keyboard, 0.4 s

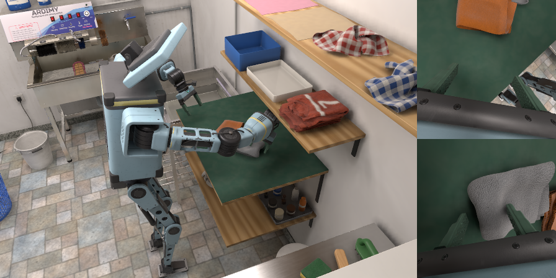R 197 1172 1339, -23 97 11, -86 -26 44, 72. L -135 1096 1602, 45 85 -29, -54 0 -84, 101. Base. Camera 2092, -3 64 77, 100 5 0

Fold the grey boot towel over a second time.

R> a4 r17 s3 i9 e3 l8
